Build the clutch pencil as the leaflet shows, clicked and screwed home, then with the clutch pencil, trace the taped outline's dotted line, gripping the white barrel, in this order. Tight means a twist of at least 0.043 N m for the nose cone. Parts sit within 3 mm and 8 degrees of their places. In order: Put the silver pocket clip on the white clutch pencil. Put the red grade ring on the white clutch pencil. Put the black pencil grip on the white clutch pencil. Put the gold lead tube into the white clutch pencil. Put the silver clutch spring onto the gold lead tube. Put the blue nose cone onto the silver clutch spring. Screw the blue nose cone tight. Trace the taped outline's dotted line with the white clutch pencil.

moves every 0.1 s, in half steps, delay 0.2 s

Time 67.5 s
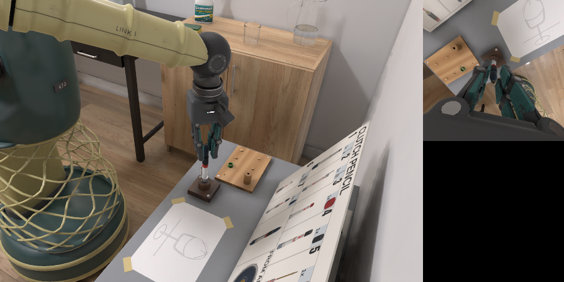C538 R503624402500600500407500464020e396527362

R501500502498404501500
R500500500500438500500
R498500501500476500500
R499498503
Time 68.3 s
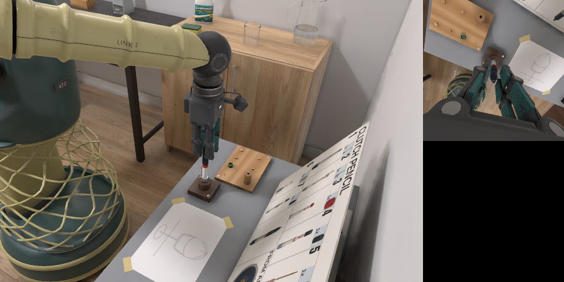C538 R503624402500600499467499406020e396536355

hold
hold
R500498500
hold
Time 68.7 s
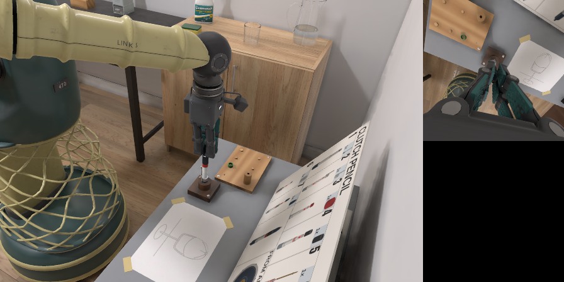C538 R503624402500600499467499406008e396536355

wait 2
R500500500500544500500e499488507
R500500500500586500500
R501498502500602500500
R499498503500602500500e499462533
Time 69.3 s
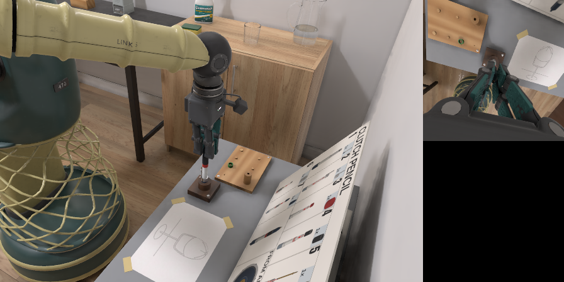C538 R503624401500600500447500415008e396535355

R500498500500602500500
R500500500502602499500
R501500502502602499500e502458539
R499498503500602500500
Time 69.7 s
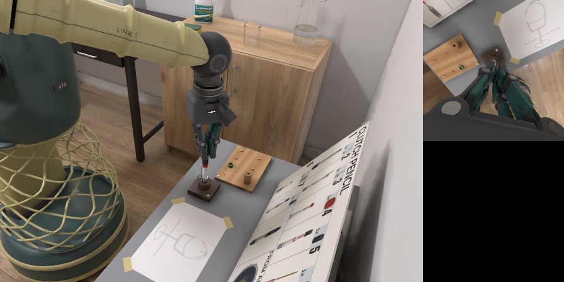C538 R503624401499600500401499486008e396524365

R500498500500602500500e504458549
R500500500500602500500
R500498500500602500500e504460555
R501498502499602498500
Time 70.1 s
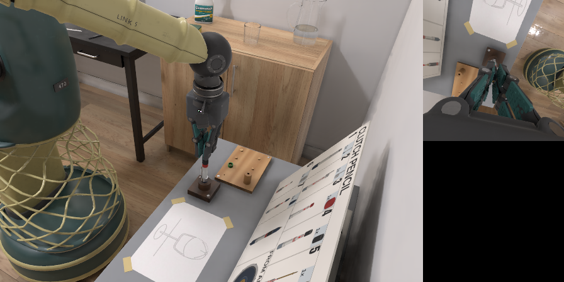C538 R503624402499600500414499551008e397517373

R501498502499602498500
R501498502500602500500e510464568
R500500500500602500500
R500500500500602500500
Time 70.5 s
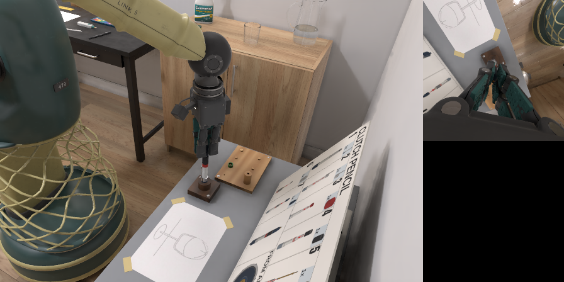C538 R503624402500600500474500597008e398508386

R500498500499602498500
R500498500499602498500e516474576
R500500500500602500500
R500500500500602500500
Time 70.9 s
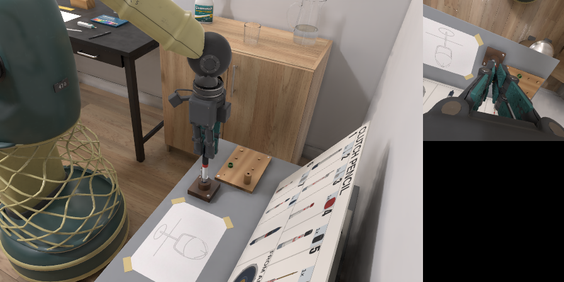C538 R503624402500600500557500582008e402500406

R500498500500602500500
R500498500497602499500e520492585
R500500500499602498500
R500500500500602500500
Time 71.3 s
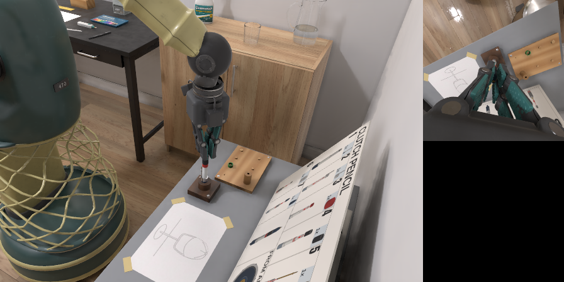C538 R503625402499600500596500528008e405498420

R500500500500602500500
R500500500498594501500
R500498500497558499500
hold
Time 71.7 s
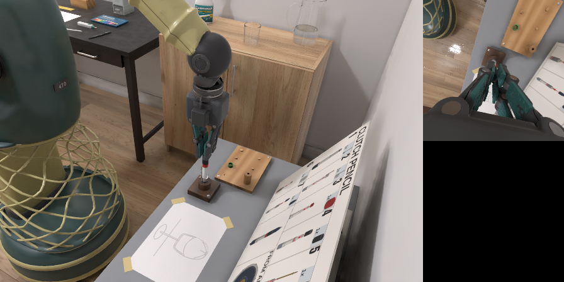C538 R503625402499600501588501453008e410498438

R499500498500502500500
R500500500500500500500
hold
hold
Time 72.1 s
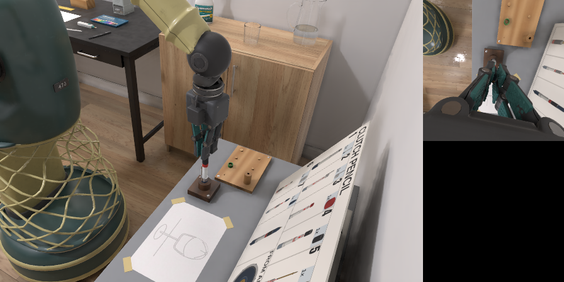C538 R503624402500600500579501439008e412499444

R500500500
R500500500500500500512
R500500500
hold
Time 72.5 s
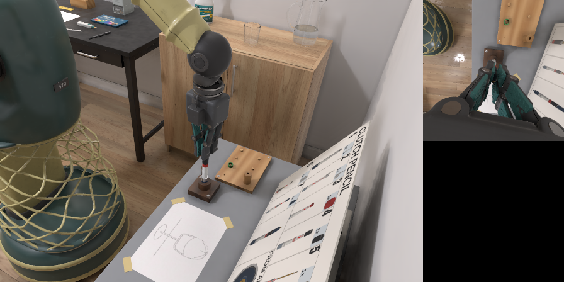C538 R503624402499600500579500439008e412499445

hold
hold
R500500500500472500500
R500500500500432500500
R499500498500406500500e474490420
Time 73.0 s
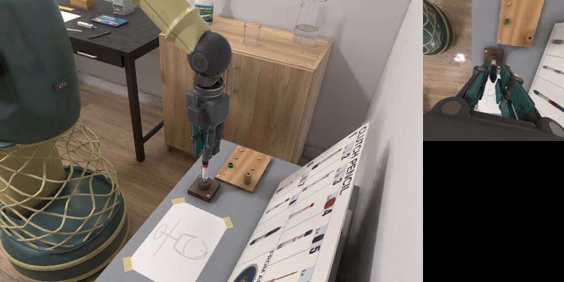C538 R503625402499600500579500439020e412499445

R498500501500398500500
R501500502500398500500
R501498502500398500500
R500498500500398500500e477506412
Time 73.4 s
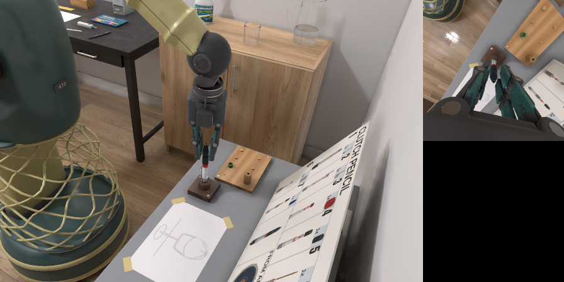C538 R503625402499600500600501497020e408498430

R500500500500398500500
R500500500500398500500
R500500500500398500500e480522415
R498500501500400500500
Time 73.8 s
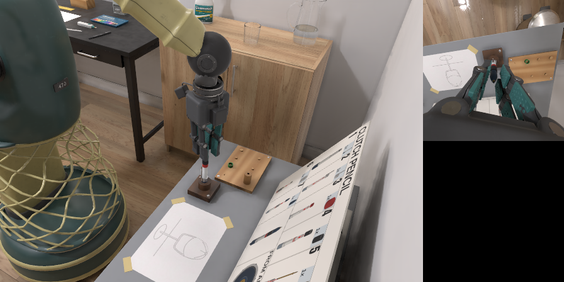C538 R503624402500600500573500568020e403499412

R498500501500400500500
R501500502500398500500e486534423
R501500502500398500500
R500502500500398500500
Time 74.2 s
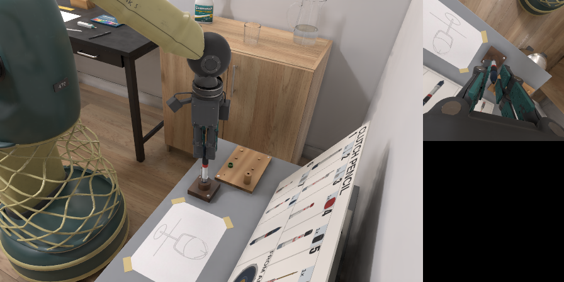C538 R503625402500600500505500600020e400504394

R500500500500398500500e490542432
R501500502500398500500
R500500500500398500500e493544440
R499500503500398500500
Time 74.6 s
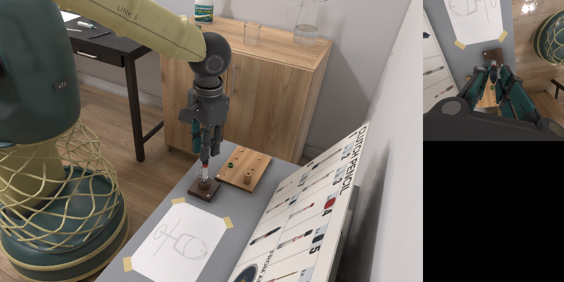C538 R503624402500600500427500568020e397515376

R499500503500398500500
R501500502500398500500e497546453
R500500500500398500500
R500502500500398500500
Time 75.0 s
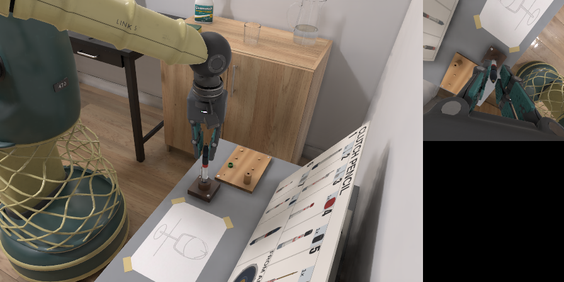C538 R503624402500600500400500508020e396522367

R500500500500398500500e499542463
R501500502500398500500
R500500500500398500500e500540470
R500500500500426500500
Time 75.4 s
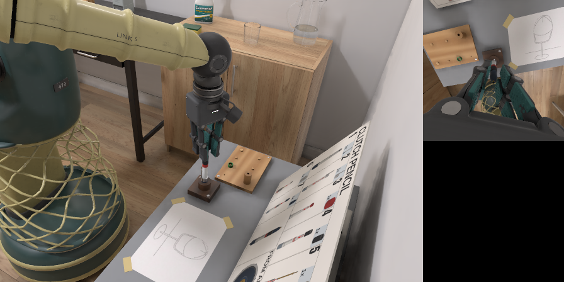C538 R503624402499600500423500436020e396531359

R499500503500466500500
hold
hold
R500500500500502500480
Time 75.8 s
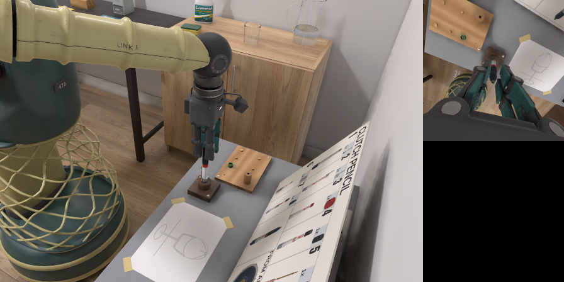C538 R503624402500600500467500406020e396537354

hold
R500500500
hold
hold
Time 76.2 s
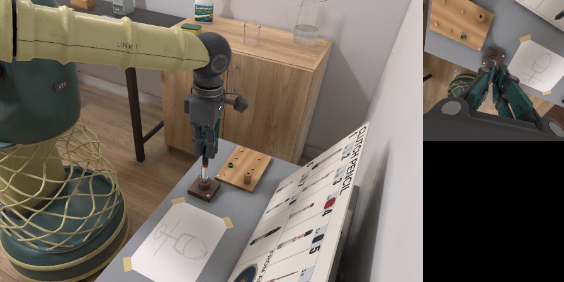C538 R503624402500600500466500406008e396537354

hold
R501500502500542500500
R501500502500586500500e501470522
R501500502500602500500
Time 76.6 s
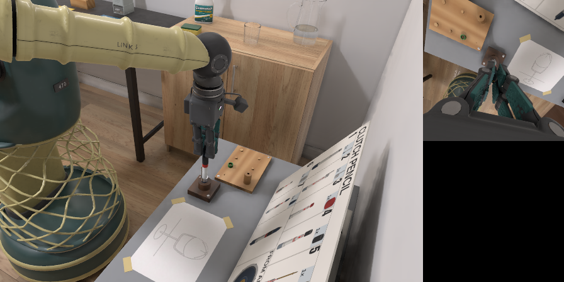C538 R503625402500600500463500407008e396537354

R500500500500602500500e500462530
R500500500500602500500
R500500500500602500500e501460537
R501500502500602500500
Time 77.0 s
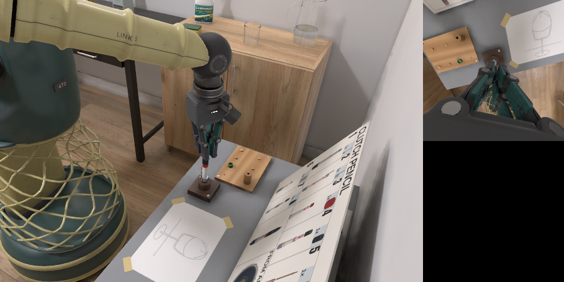C538 R503625402499600500405500467008e396527362

R500500500500602500500
R498500501500602500500e503458547
R499500503500602500500
R500500500500602500500
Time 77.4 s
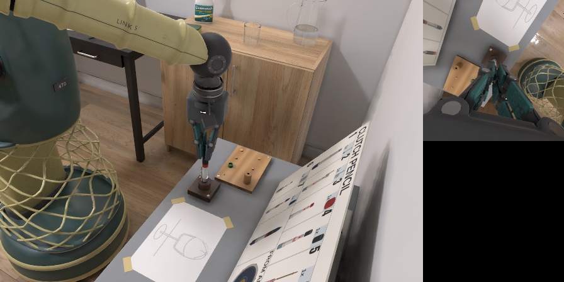C538 R503625402500600500406499534008e396520369

R501500502500602500500e509462560
R501500502500602500500
R500500500500602500500
R500500500500602500500e513466569
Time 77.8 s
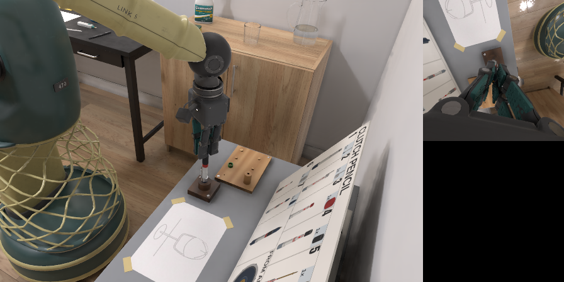C538 R503625402500600500465500594008e398509385

R500500500500602500500
R500500500500602500500
R500500500500602500500
R501500502500602500500e517478580
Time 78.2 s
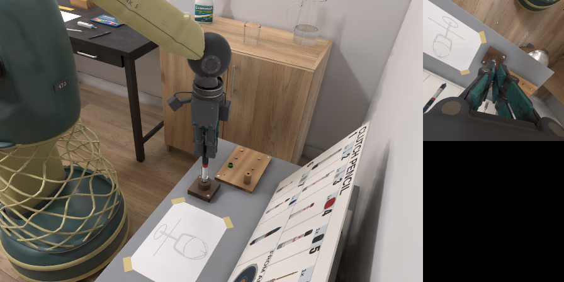C538 R503625402500600500531500595008e400504396

R500500500500602500500
R500500500500602500500
R500500500500602500500
R500500500499602498500e521496583
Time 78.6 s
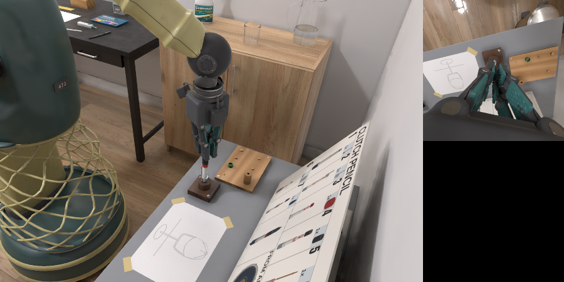C538 R503625402499600500589500546008e404499414

R500500500499600498500
R500500500500602500500
R500500500500594500500
R500500500498558501500
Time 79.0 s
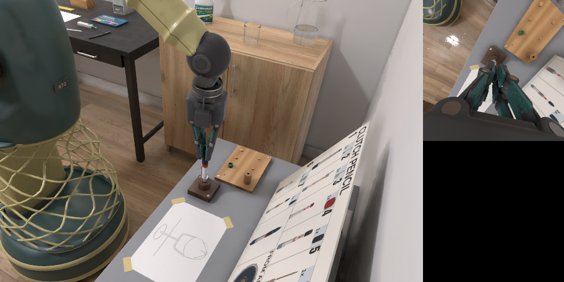C538 R503625402500600500596500471008e409498432

R500500500497520499500
hold
R500500500500500500500
hold
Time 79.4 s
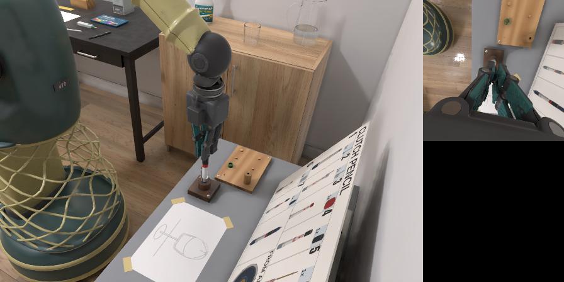C538 R503625402500600500579500439008e412499444

hold
R500500500499500498512
hold
hold
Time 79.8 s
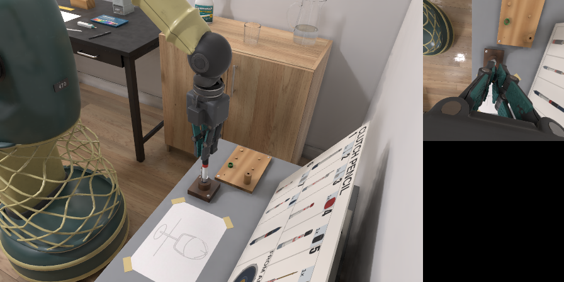C538 R503625402499600500579500439009e412499444

hold
R500498500500492500500
R500500500500456500500e488494457
R500500500500418500500
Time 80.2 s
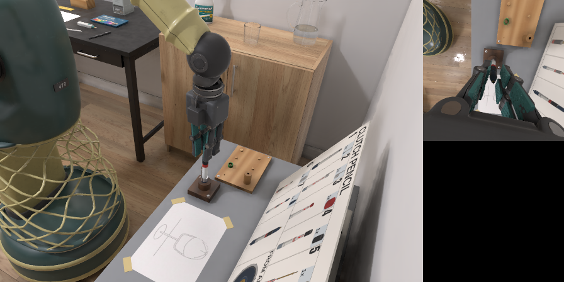C538 R503625402500600500580500439020e412499444

R499500498501402502500
R500500500498398501500
R501500502500398500500e475502413
R499498503500398500500
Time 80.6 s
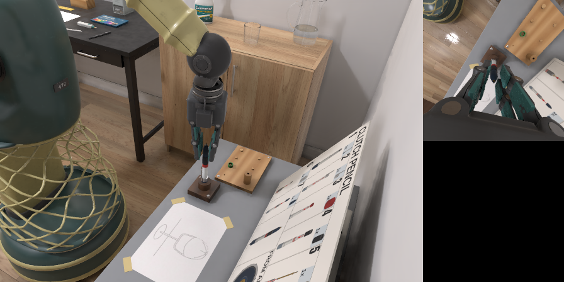C538 R503625401499600500600501495020e408498432

R500498500500398500500
R501500502500398500500e481516412
R501500502500398500500
R499502498500398500500
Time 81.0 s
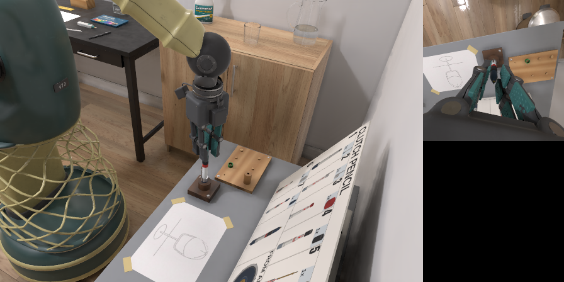C538 R503625402500600500568500573020e403500409

R498500501500400500500e484530419
R499500503498398501500
R500500500498398501500
R500500500500398500500e489540426
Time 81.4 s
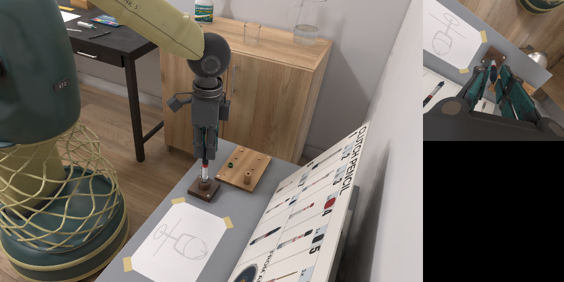C538 R503625402500600500507500600020e400504395

R501500502500398500500
R500502500500398500500
R501500502500398500500e495546439
R501500502500400500500
